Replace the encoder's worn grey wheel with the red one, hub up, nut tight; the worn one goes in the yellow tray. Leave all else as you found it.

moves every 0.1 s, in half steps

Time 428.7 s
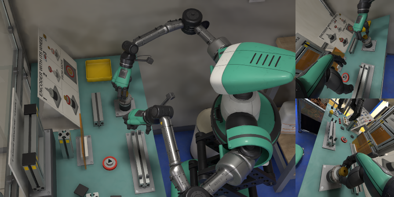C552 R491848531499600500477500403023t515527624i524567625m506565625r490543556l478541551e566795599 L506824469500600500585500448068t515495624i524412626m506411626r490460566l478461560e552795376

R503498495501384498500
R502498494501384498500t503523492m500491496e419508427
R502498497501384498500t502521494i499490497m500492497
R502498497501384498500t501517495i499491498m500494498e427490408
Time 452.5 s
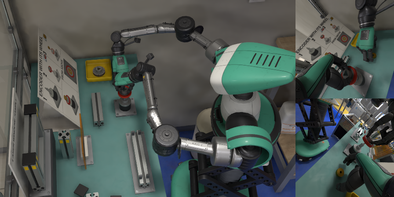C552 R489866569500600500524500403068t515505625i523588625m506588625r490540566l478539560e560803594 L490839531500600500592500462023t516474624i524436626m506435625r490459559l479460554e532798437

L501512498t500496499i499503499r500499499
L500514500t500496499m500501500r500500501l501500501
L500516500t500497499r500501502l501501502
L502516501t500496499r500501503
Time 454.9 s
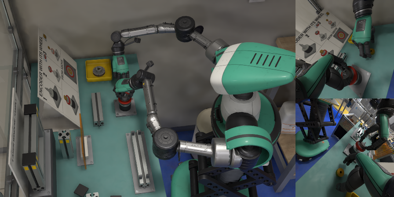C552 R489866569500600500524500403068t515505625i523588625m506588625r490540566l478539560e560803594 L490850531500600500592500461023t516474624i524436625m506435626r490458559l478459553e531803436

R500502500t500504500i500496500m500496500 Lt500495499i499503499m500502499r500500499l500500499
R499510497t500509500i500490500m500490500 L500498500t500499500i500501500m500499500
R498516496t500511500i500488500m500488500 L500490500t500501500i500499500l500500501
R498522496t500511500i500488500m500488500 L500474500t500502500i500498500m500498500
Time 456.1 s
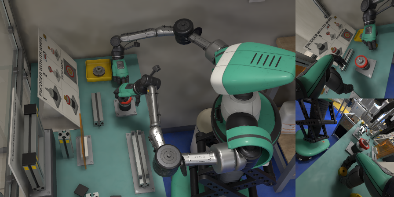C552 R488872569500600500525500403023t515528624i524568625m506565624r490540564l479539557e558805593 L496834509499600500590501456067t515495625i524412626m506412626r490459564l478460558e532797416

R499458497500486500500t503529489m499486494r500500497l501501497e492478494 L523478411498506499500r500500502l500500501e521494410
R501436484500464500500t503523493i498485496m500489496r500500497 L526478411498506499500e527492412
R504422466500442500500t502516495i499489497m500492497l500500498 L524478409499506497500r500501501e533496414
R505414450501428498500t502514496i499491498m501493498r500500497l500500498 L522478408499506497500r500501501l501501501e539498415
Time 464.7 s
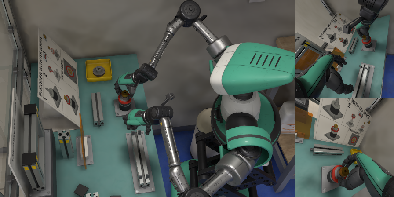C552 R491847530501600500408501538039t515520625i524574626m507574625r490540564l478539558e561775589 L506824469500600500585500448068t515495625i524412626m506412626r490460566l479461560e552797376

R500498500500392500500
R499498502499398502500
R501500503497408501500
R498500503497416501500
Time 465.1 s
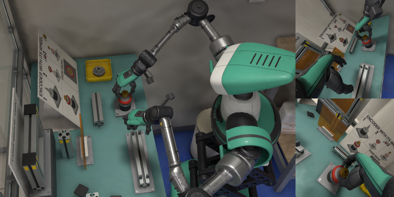C552 R491847530500600501406501465039t515520625i524574626m507574625r490540566l479539559e571783599 L506824469500600500585500448068t515495625i524412626m506412626r490460566l479461560e552797376

R497500501497418501500
R497498501497416501500e491546506 Le500502500
R497498501498416499500e477558498 Le502492501
R498500503499408497500e460556484
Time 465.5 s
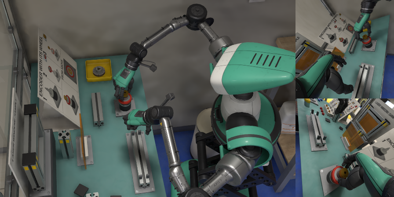C552 R491847530499600501437500422039t515520625i524574626m507574625r490540566l479539559e570791600 L506824469500600500585500448068t515495625i524412626m506412626r490460566l479461560e552797376

R499500502499396497500
R498500499498388499500
R498498496498384499500e424508435
R501500498499384497500
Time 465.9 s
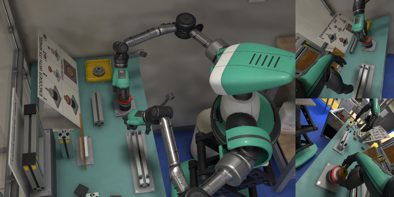C552 R491847531499600500518501402039t515520625i524574626m507574625r490540566l479539559e557797591 L506824469500600500585500448068t515495625i524412626m506412626r490460566l479461560e552797376

R501498498501386498500e422496412
R501500498501386498500e430494408
R498498499501384498500
R500498500504384498500e452488411
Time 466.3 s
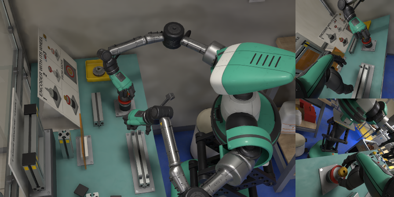C552 R491847530499600499579500439039t515520625i524574626m507574625r490540566l479539559e543797573 L506824469500600500585500448068t515495625i524412626m506412626r490460566l479461560e552796376

R501500498506386499500e468460420
R501498498503404499500e481444436
R502496501503428499500e491452457
R501496503503458499500
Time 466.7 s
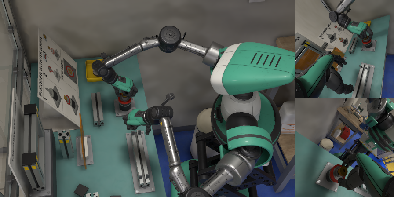C552 R491847530500600499600500509039t515520625i524574626m507574625r490540566l479539559e538788560 L506824469500600500585500448068t515495625i524412626m506412626r490460566l479461560e552796376

R499498502503484499500
R499498502
hold
hold
hold
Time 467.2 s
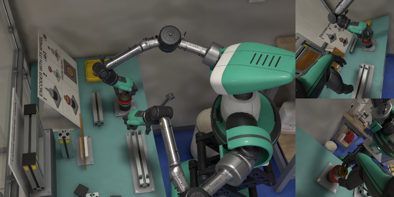C552 R491847530500600500598500522039t515520625i524574626m507574625r490540566l479539559e538788559 L506824469500600500585500448068t515495625i524412626m506412626r490460566l479461560e552796376

R500500500500502500500t500505500i500495500m500496500
R500500500500506500500t500506500i500494500m500495500
R500500500500508500500i500494500m500495500
R500500500500508500500t500505500i500495500m500495500
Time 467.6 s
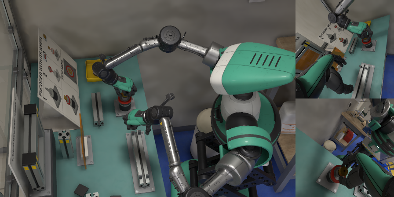C552 R491847530500600500598500518029t515525625i524569626m507569625r490540566l479539559e538788560 L506824469500600500585500448068t515495625i524412626m506412626r490460566l479461560e552796376

R500500500500514500500t501512497i499493498m500495498r500500499
R500500500500526500500t502523492i498487496m499490496r500500497l500500498
R500500500499560502500t502523492m499491496l501500497e506502523
R502500501499594502500i498486496m499490497r500500497
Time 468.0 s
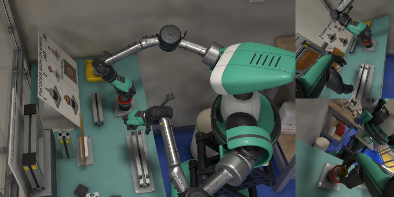C552 R490847531499600500599501485023t515529624i524568626m506566624r490540563l479539557e539789562 L506824469500600500585500448068t515495625i524412626m506412626r490460566l479461560e552796376

R503498499499610502500t502520494m500491497r500500497l501501497e530500569
R503498499498614499500t502519494i498487496m500492497
R503498499498614499500t503521494r500500497l500500498e553496588
R503498499497614501500t503520494i498489497m500493498r500501497l500500498
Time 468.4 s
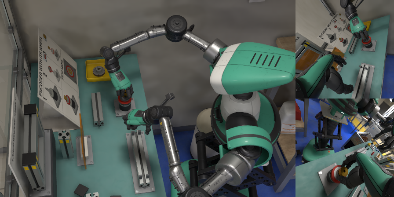C552 R491847531500600501556501417023t514527624i525566625m506565624r490540560l479539554e547789578 L506824469500600500585500448068t515495625i524412626m506412626r490460566l479461560e552796376

R504498498499614502500m500494498l500500498e576484587
R504498498499614502500t504518495i498491498m500495499r500501498l500501498
R504498498499614502500t504516496i498492498r500501498e579478562
R502500497499612502500t504515496m500496498l500501499
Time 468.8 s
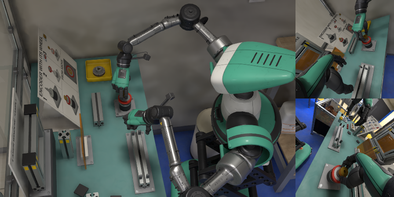C552 R491848531501600501476501403024t513527624i524566625m506565625r490541557l478540552e562785594 L506824469500600500585500448068t515495625i524412626m506412626r490460566l479461560e552796376

R502500497499600502500t504513497i498493499m500497499r500501499l500501499e557468530
R502498497499586502500t505512497i499494498m500498499r499501499l500501499
R504498498501578503500t505512497r499501499
R504498498501574503500t505511498i499495499r500501499e518462495
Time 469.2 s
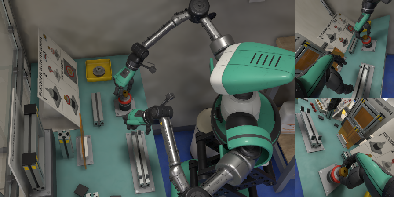C552 R491847531500600500423500436024t514527624i524566625m506566625r490542556l478542551e571777598 L506824469500600500585500448068t515495625i524412626m506412626r490460566l479461560e552796376

R502500497502572501500t505513497i498494499e505482496
R502500497502572501500t505519495i498490498m500493498r500501500e492504497
R502500497502582501500i498490497e479518495
R501498496502592501500t505517495e461524485
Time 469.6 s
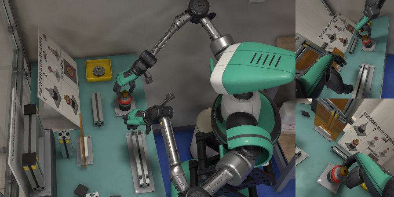C552 R491847531501600499401501488024t514528624i524567626m506567625r490543556l478542551e571777597 L506824469500600500585500448068t515495625i524412626m506412626r490460566l479461560e552796376

R499498497502602501500t505514496i499491497m500494498e444512466
R499498497502610501500t505513497i499492498
R499498497504614501500t504512497m500495498
R499498497504614501500e423478410
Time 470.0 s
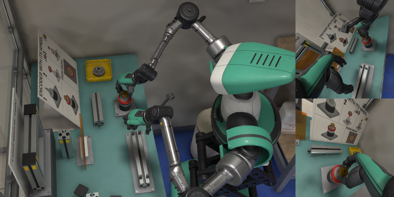C552 R491847531500600498416501554024t515528624i524567626m506567625r490543556l478542551e558777587 L506824469500600500585500448068t515495625i524412626m506412626r490460566l479461560e552796376

R499498497503614499500e432484409
R501498498503614499500e441492410
R501498498503614499500
R501498498501614498500e455516428
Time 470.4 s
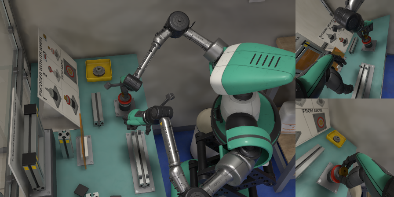C552 R491848531499600499483501599024t516528624i524567626m506566625r490543556l478542551e546776570 L506824469500600500585500448068t515495625i524412626m506412626r490460566l479461560e552797376

R501498498501598498500e472502439
R501498498501572498500t502513496i498490497
R501496498501544498500
Rt501514496m501495499
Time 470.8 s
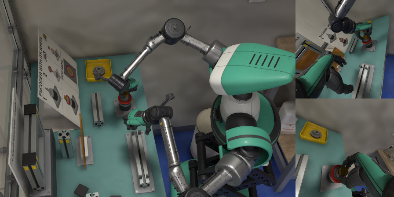C552 R491848530500600500540500592024t517528624i524567626m506566625r490543556l478542551e541778561 L506824469500600500585500448068t515495625i524412626m506412626r490460566l479461560e552797376

Rt501517495i498489497m501494498
Rt501520494i498487496m500492497
Rt501518495i498488497
Rt500509498i499494499m500497499
R502498501500496500500t500499500i500501500m501500500
R502498501500488500500t500499500m500501500e504488501
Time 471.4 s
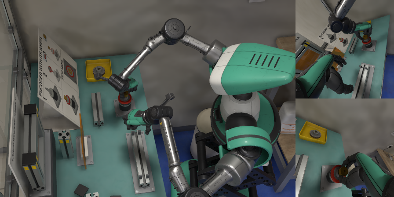C552 R491847530500600500539500592025t516527624i524568626m506567625r490543556l478542551e541778561 L506824469500600500585500448068t515495625i524412626m506412626r490460566l479461560e552797376

R500498500502478501500t500498500i500502500m500502500
R500498500502450501500i500502500m500503500
R500500500500416500500t500497500i500503500m500503500
R499500502500394500500t499495500i500504500m500505500r500499502l500499501e538474558
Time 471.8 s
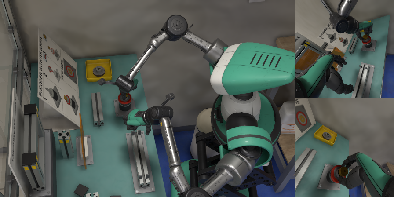C552 R491847530500600500503500600031t517525624i524571626m506570625r490543556l478542551e544774565 L506824469500600500585500448068t515495625i524412626m506412626r490460566l479461560e552796376

R502500501500388500500t499496500m500503500r500498506l501498505
R502498501500386500500m500502500r500499504l500499504e552488575
R502500501500386500500t499499500i500500499r500497504l500499503
R501500498500386500500r500498504l500500502
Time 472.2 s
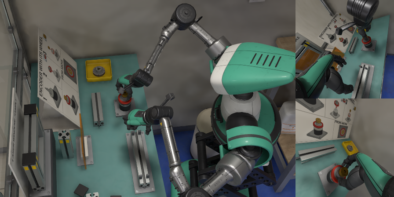C552 R491847530500600500428500569038t516521624i524574626m506573625r490541561l478540555e554772580 L506824469500600500585500448068t515495625i524412626m506412626r490460566l479461560e552796376

R501500498500386500500e570542592
R501500503500390500500l501500502
R501500503498394499500r500501502
R499500502497400501500l500500502
